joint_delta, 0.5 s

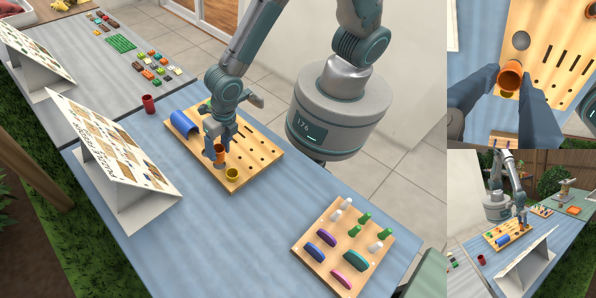R joints 10 34 114 1 34 -101, 516 -87 102, -1 1 -100, -100 1 1, 41. Torso joints 162. Base. Camera 853 294 729, -41 -47 -78, -76 65 1

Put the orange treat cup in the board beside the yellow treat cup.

R498514505505482498494 B500500500
